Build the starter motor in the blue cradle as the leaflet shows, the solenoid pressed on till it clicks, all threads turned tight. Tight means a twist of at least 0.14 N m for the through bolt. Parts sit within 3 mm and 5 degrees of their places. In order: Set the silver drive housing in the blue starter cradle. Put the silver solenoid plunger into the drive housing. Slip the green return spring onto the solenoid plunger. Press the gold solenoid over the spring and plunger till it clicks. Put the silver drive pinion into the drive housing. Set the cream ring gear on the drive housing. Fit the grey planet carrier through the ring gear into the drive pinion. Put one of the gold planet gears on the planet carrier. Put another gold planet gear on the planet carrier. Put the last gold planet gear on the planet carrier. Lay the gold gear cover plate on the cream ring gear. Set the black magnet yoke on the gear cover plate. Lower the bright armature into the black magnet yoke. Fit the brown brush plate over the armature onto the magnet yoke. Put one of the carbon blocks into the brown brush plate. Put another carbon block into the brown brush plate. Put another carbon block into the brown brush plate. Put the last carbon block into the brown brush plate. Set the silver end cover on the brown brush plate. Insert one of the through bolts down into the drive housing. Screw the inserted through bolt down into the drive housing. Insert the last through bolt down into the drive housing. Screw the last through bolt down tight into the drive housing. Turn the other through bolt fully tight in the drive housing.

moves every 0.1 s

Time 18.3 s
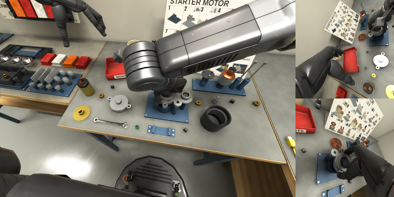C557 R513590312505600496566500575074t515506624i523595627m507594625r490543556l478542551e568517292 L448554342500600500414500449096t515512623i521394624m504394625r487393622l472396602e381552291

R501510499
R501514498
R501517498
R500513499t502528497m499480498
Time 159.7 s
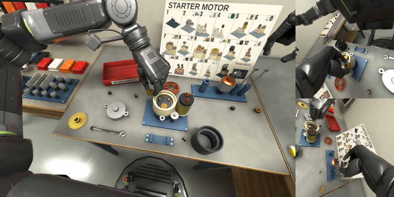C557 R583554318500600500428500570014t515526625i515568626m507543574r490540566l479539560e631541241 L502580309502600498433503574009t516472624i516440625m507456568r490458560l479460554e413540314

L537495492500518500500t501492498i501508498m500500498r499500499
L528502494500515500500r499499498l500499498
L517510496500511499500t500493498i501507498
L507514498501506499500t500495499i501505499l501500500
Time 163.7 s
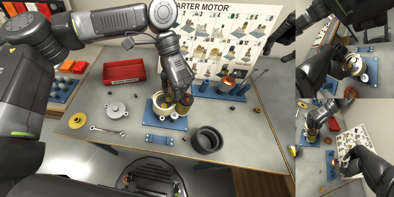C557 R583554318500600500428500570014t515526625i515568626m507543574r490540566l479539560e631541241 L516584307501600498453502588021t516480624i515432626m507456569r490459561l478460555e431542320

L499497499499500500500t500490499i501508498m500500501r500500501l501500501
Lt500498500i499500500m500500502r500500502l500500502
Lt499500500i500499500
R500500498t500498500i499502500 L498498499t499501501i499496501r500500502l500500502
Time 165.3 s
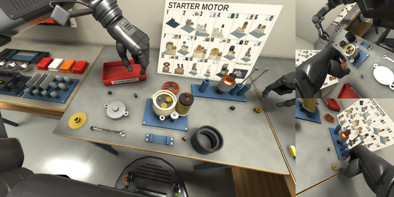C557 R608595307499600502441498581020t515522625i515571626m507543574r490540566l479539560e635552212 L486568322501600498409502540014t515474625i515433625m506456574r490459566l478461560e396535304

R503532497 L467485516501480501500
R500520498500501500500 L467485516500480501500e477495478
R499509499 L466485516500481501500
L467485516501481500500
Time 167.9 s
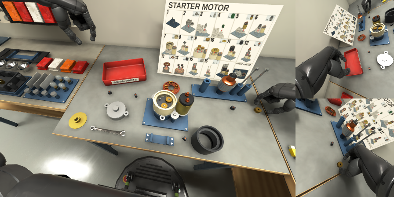C557 R609606307499600502442498582020t515522625i515571626m507543574r490540566l479539560e635553212 L448554342500600500409500459014t515474625i515433625m506456574r490459566l478461560e376535283

R499514500
R499510500
R499505500
hold
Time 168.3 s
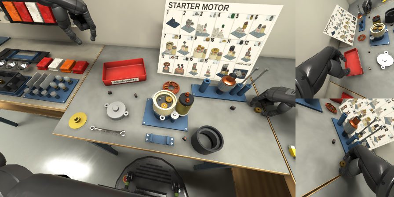C557 R609611307499600503443497582020t515522625i515571626m507543574r490540566l479539560e635554212 L448554342500600500409500459014t515474625i515433625m506456574r490459566l478461560e376535283

R500500499
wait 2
Rt501506500i500494500
hold
Ri500494500
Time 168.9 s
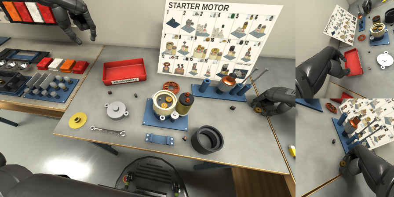C557 R609611307499600503443497582014t515526625i515566626m507543574r490540566l479539560e635554212 L448554342500600500409500459014t515474625i515433625m506456574r490459566l478461560e376535283

R500500500t500506500i500494500
Rt500505500i500494500
Rt500505500i501493500
R500500500t499502499i500497499
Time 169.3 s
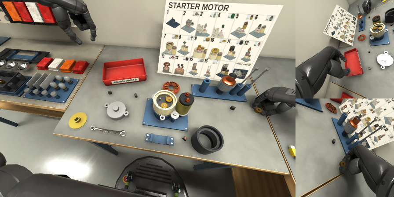C557 R609611307499600503443497582010t515528625i516561626m507543574r490540566l479539560e635554212 L448554342500600500409500459014t515474625i515433625m506456574r490459566l478461560e376535283

Rt500507498i501494498m500500499r500500499l500500499
Rt500509497i501492497m500500497r500500497l500500497
hold
Rm500500497r500500497
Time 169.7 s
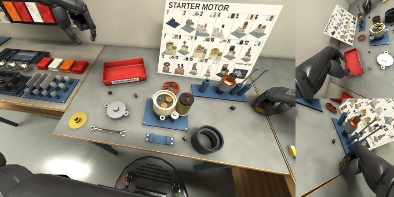C557 R609611307499600503443497582009t515528624i516561626m507543571r491540563l479539557e635554212 L448554342500600500409500459014t515474625i515433625m506456574r490459566l478461560e376535283

Rm500500497r500500497l501501498
Rm500500497l501501498
Rm500500497r500500497l501501498
Rm500500497l500500498
hold
Rm500500497r499501498l500500498
R499498500
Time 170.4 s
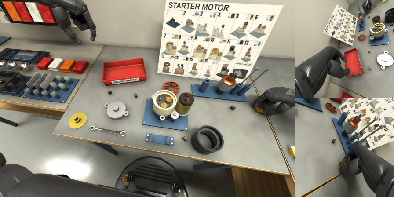C557 R609611307499600503443497582009t515528624i516561626m507544566r491540559l479540554e635554212 L448554342500600500409500459014t515474625i515433625m506456574r490459566l478461560e376535283

R496489500500502500500
R490479501500505500500t501508499m500501499r500502499l500501499
R476473503500510500500 L499499499
R462471505500515500500
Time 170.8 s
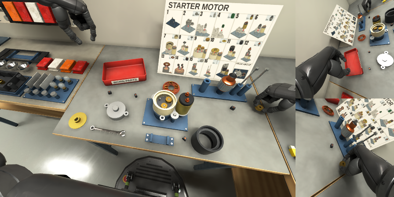C557 R604605308499600502449497586009t515528625i516560626m507544564r490542557l478541552e635553211 L448554342500600500409500459014t515474625i515433625m506456574r490459566l478461560e376535283

R454469506500517500500
R453469506500518500500
R452469507500518500500e502493532
R452469507500518501500
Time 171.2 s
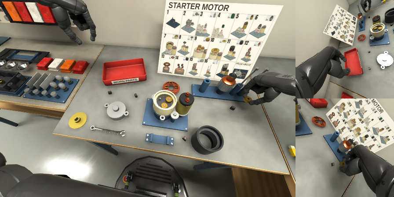C557 R586593311500600503471497596009t515528625i516561626m507545564r490542557l478541552e635552220 L448554342500600500409500459014t515474625i515433625m506456574r490459566l478461560e376535283

R453469507500518501500
R452471506500518501500
R452471506500518500500e484478563
R451472505500518500500
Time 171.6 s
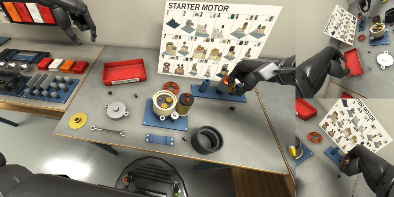C557 R566581314500600503496497600009t515528625i516561626m507545564r490542557l478541552e632546243 L448554342500600500409500459014t515474625i515433625m506456574r490459566l478461560e376535283

R449476502500518500500t502509498
R447481499500518501500
R446488495499519501500
R444493493499519500500e441463556 Le500500500
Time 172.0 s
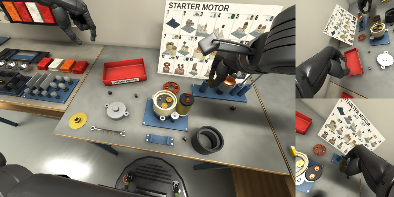C557 R545573314501600503522497597009t516529625i516561626m507545564r490542557l478541552e616534270 L448554342500600500409500459014t515474625i515433625m506456574r490459566l478461560e376535283

R444497491500518500500e434452543
R445498490500518500500e430445529
R446500489500518500500e425446518
R448503490500518500500e424458513
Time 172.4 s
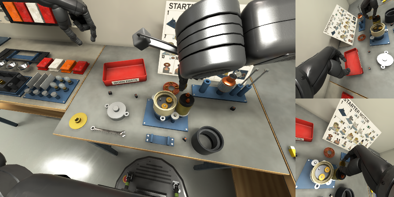C557 R525573311502600502544497590009t516529625i516561626m507545564r490542557l478541552e587514283 L448554342500600500409500459014t515474625i515433625m506456574r490459566l478461560e376535282

R458514492500517501500e436483514
R470523494500515501500e450502516
R485525496500510501500
R494520498500506501500
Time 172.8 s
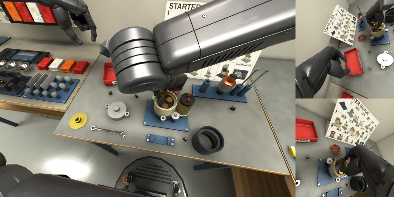C557 R509581308503600502564497577009t516529625i516561626m507545564r490542557l478541552e567511289 L448555342501600500409501459014t515474625i515433625m506456574r490459566l478461560e377535283

R499512499
hold
hold
hold
hold
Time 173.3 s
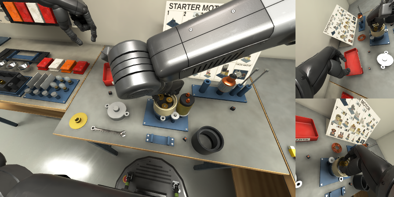C557 R508584308502600501566498576009t516529625i516561626m507545564r490542557l478541552e565512290 L448555342500600500409501459014t515474625i515433625m506456574r490459566l478461560e377535283

hold
hold
R502499498
R503499498
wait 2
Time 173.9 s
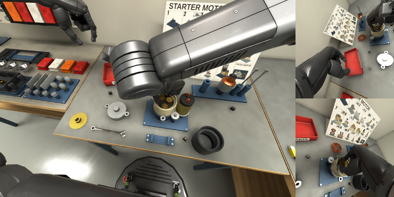C557 R509584308502600501565498576009t516529625i516561626m507545564r490542557l478541552e566513290 L448555342500600500409501459014t515474625i515433625m506456574r490459566l478461560e376535283

hold
R500498500501500499500
R500498501
hold
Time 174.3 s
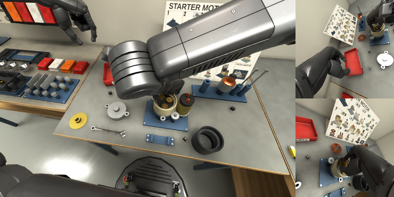C557 R508584308503600502565496576009t516529625i516561626m507545564r490542557l478541552e565512290 L448555342500600500409501459014t515474625i515433625m506456574r490459566l478461560e377535283

R501499500
hold
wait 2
R501503499
R501507499500501501500
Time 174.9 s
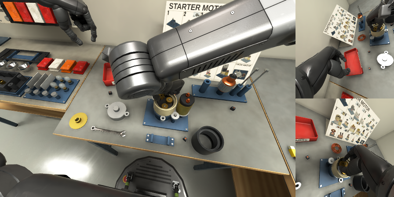C557 R509585309503600502566497575009t516529625i516561626m507545564r490542557l478541552e565513291 L448555342500600500409501459014t515474625i515433625m506456574r490459566l478461560e377535283

R501508499
R501506499
hold
hold
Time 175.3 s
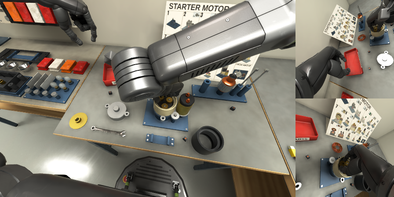C557 R509587309502600502566497575009t516529625i516561626m507545564r490542557l478541552e565514291 L448555342500600500409501459014t515474625i515433625m506456574r490459566l478461560e377535283

hold
Rt500506498i501494498
Rt500502500i500498500
Rt500499500i500501500
Ri500501500
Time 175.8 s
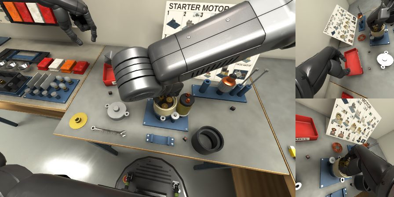C557 R509587309502600502566497575010t516529625i515562626m507545564r490542557l478541552e565514291 L448555342500600500409501459014t515474625i515433625m506456574r490459566l478461560e377535283

Rt500498500i500501499
Rt500497500i500502499
Rt500494500i499504500
Rt500493500
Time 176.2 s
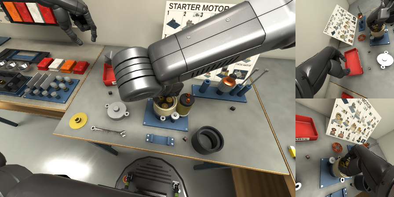C557 R509587309502600502566497575011t516528624i515564625m507545564r490542557l478541552e565514291 L448555342500600500409501459014t515474625i515433625m506456574r490459566l478461560e377535283

Ri500502500
R501496498t500494501
R501492498t500494501
R500489499
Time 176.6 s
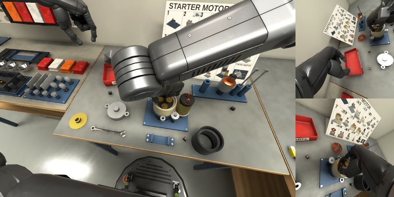C557 R509586308502600502566497575019t515522625i515567625m507545564r490542557l478541552e565513291 L448555342500600500409501459014t515474625i515433625m506456574r490459566l478461560e376535283

R500490499t501499500
R501493499t500504500i500501500m500499504r500498502l500499502
Rt500506500m500500506r500498504l500499504
Rm499500506r500497504l500499503
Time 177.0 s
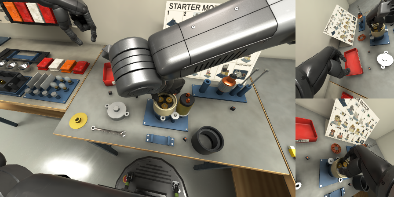C557 R509583309502600502566497575019t516522625i515567625m507544566r490541558l478541553e566512290 L448555342501600500409501459014t515474625i515433625m506456574r490459566l478461560e376535283

Rm499500502r500499506l501498503
Rm500500502l501499503
Rm500500502l501499503 Lt500501500i500498501m500500501
Lt500509501i500489502m500500508
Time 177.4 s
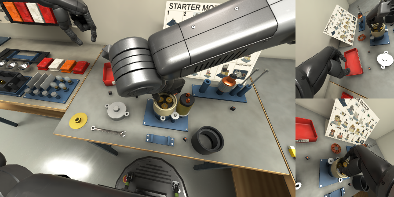C557 R509583309502600502566497575015t516526625i515568625m507544571r490540565l479539558e566512290 L448555342500600500409501459015t515474625i515432625m506456574r490459566l478461560e376535283

Rm500500502r500501501l500500502 Lt500519502i502482503m498488533
Rt499501499m500500502 Lt500530500i505471500m497459548
Rm500500502r500500501 Lt501526498i506477498m497445540
Rm500500502 Lt501517498i506483497m502454519
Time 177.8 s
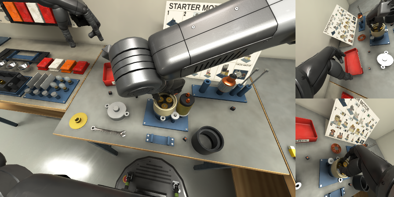C557 R509583309502600502566497575014t515527624i515568625m506544573r490540566l479539560e566512290 L448555342500600500409501459072t515501626i519404627m503423622r490459566l478461560e376535283

Lt500511497i504490497m503476503
Lm503487499
Lm501492500
hold
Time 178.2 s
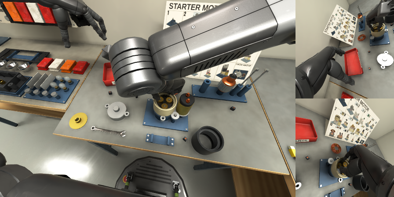C557 R509583309502600502566497575014t515527624i515568625m507544574r490540566l479539560e566512290 L448555342500600500409501459096t515511623i523398625m506396625r490459566l478461560e376535283

hold
hold
hold
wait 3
R505492499500496500500 L497506492500502500500t500489502i501503500m500505500
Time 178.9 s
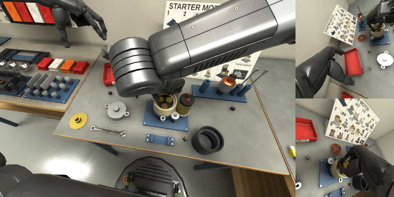C557 R509583309502600502566497575014t515527624i515568625m507544574r490540566l479539560e566512290 L448555342500600500409501459096t515512623i523398625m506394626r490459566l478461560e376535283

R511485500500491500500 L493514484500504500500t500483502i501508500m500511500
R521483501500486500500 L489523476500506500500t500483502i501509500m500511500
R530484503500483500500 L486529470500508499500t500488500m500511500
R535485503500481500500 L484533467500509499500t500490500i500507499m500512500
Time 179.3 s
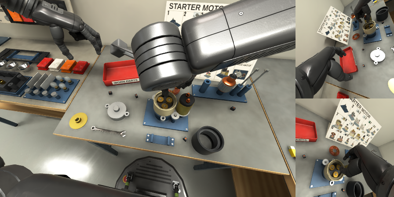C557 R514578309502600502555497584014t515527624i515568625m507544574r490540566l479539560e579511286 L445562336501600500407501464075t515496625i524407626m506404626r490459566l478461560e371542275

R536486504500480500500e555504474 L483535465500509499500t500488500i500509500m500512500
R536486504499480500500 L483535465500509499500t500488500i500510500m500512500
R536486504499481500500 L483535465500510499500i500510500m500512500
R536485504500481500500 L483535466500510500500t500498500i500511500m500505500
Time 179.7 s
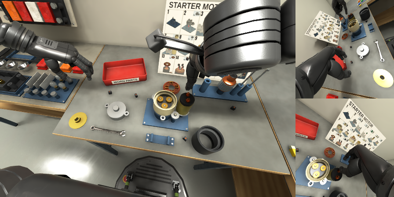C557 R530571311501600501526498597014t515527624i515568625m507544574r490540566l479539560e602514274 L436578320503600501402503479047t515481625i524419626m506421626r490459566l478461560e364551260

R537486503500480500500 L483536465500510500500t500498500i500505500m500506500
R536486503500480500500 L483535466500509499500t500501500m500501500
R537486504500480500500e536521461 L483535466500509499500t500495499i500502499m500505499r500500499l501500499
R536486505500480499500e531519462 L484533468500509499500t500499500m500502500r500501500l501500500e499514464
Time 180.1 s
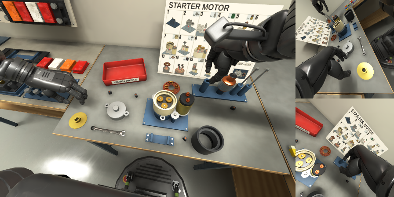C557 R545566313500600501498499600014t515527624i515568625m507544574r490540566l479539560e620523259 L429593306504600501400504492040t515480625i524425626m506425625r490459566l478461560e362557243

R536486504500480499500 L486530472500508500500t500496499i500504499m500503499r500500499
R537487504499480500500 L491525482499506500500t500501500i500501500m500499500r500500501
R537486505499480500500 L495518491499504500500m500499500
R537486505500480500500 L499510498
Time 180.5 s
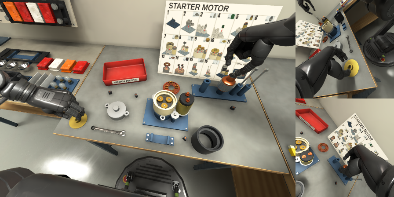C557 R560560315500600501470499596014t515527624i515568625m507544574r490540566l479539560e628531246 L425604298505600500400505501036t515478624i524427625m506427625r490460566l479461560e362560235

R536487505500480500500
R536486505500480500500
R536486505500480499500
R534487505500481499500
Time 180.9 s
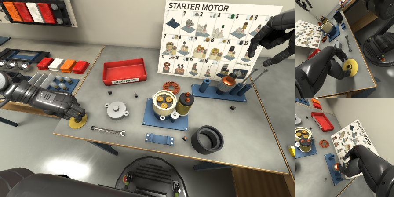C557 R574555317500600501445499584014t515527624i515568625m507544574r490540566l479539560e631536240 L424605298505600500400505502037t515479624i524427625m506426625r490460566l479461560e362560235

R530491504499482499500e500501500
R521498503499486500500e500500500
R512505501500491500500
R504506500500495500500
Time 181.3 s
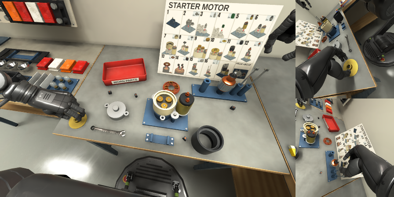C557 R583553318500600500430500571014t515527624i515568625m507544574r490540566l479539560e631537239 L424605298505600500400505502037t515479624i524427625m506426625r490460566l479461560e362560235

hold
R500499500
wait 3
R500500500
R500500501
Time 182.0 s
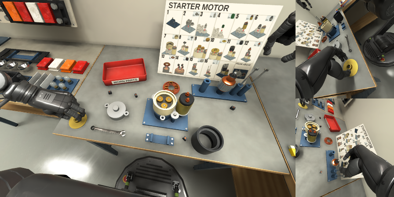C557 R583554318500600500428500570014t515527624i515568625m507544574r490540566l479539560e632537240 L424605298505600500400505502037t515479624i524427625m506426625r490460566l479461560e362560235

hold
hold
L501499500
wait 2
L500506501
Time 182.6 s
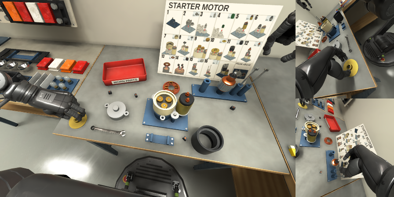C557 R583554319500600500428500570014t515527624i515568625m507544574r490540566l479539560e631537240 L425605298505600500400505502037t515479624i524427625m506426625r490460566l479461560e362560235

L499513502
L499515502
L499510501501500501500
L500505500
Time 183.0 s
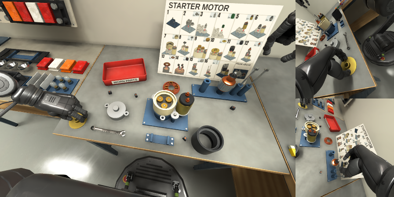C557 R583554319500600500428500570014t515527624i515568625m507544574r490540566l479539560e632537240 L424610299504600500400504502037t515479624i524427625m506426625r490460566l479461560e362559235

hold
hold
Lt500495500i500504500m500505500
L500500499
Li500504500m500505500
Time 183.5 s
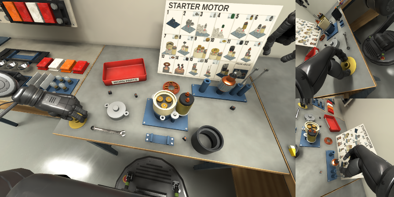C557 R583554319500600500428500570014t515527624i515568625m507544574r490540566l479539560e631537240 L424610299504600500400504502032t515477624i524430625m506430625r490460566l479461560e362559235

Lt500496500i500504500m500505500
Lt501496500i500504500m500505500
L500500500t501496500i500504500m500505500
Lt500495500i500504500m500505500
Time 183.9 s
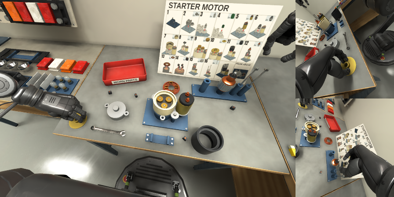C557 R583554319500600500428500570014t515527624i515568625m507544574r490540566l479539560e631537240 L424610298503600500400503502024t515474624i524435625m506436625r490460566l479461560e362559235

Lt500495500i500504500m500505500
Lt500495500i500504500m500501500
Lt500499499i500504500m500500499
Lt500497499i499500500m500502499
Lt501493498i499502499m500505498r500500499l500500499
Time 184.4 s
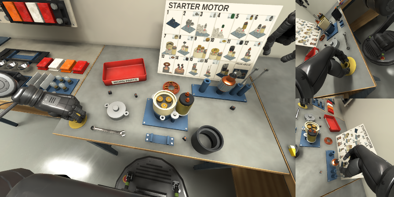C557 R583554319500600500428500570014t515527624i515568625m507544574r490540566l479539560e631537240 L424610298504600500400504502019t515472624i524438626m506437625r490460566l479461560e362559235

Lt501488497i499503498m500507498r500500497l500500497
Li499505498
Lr500500497
Lr500500497l501499498
Ll501499498
Lr500500497l501499498
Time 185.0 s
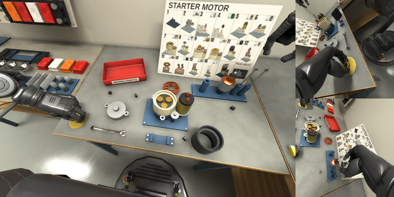C557 R583554319500600500428500570014t515527624i515568625m507544574r490540566l479539560e631537240 L424611298504600500400504502017t515470624i523438625m507438625r490460561l479460555e362559235

Lr500500497l500500498
hold
Lr500499497l500500498
L500498500
L501489500
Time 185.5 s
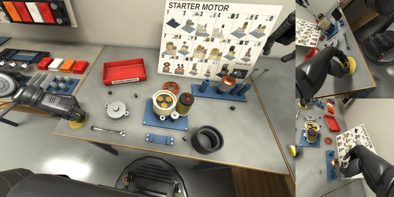C557 R583554319500600500428500570014t515527624i515568625m507544574r490540566l479539560e631537240 L424610298504600500400504502017t515470624i523438625m507438625r490459558l479460553e362559235

L504478500r500499498l500499498
L513469501
L524464502
R500500500 L537469503i500504499r499498499
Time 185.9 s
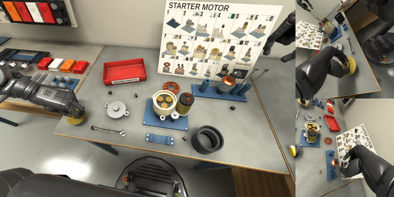C557 R583554319500600500428500570014t515527624i515568625m507544574r490540566l479539560e632537240 L429599299504600501400504502017t515470624i523438625m507438625r490458556l478459551e362558239

L546478503
L551484503
L552485504
L552485504
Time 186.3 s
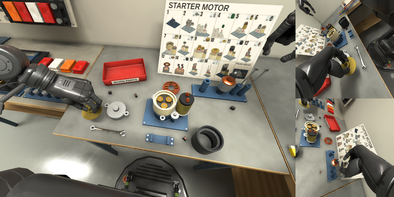C557 R583554319500600500428500570014t515527624i515568625m507544574r490540566l479539560e631537240 L449592300503600500400503502017t515470624i524439625m507438625r490457556l478459551e363553257

L551486503e516480552
Re499497498 L551486503e521476552
L551485503e527474552
L551485504e532475551
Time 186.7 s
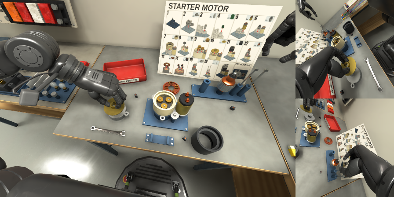C557 R583555319500600500428500570014t515527624i515568625m507544574r490540566l479539560e631537239 L470586302503600500400503502017t515470624i524439625m507438625r490457556l478459551e372543279

Re500502501 L551484504e536474547
L551486503e540474543
L551486503e543475539
L550485503e546476534
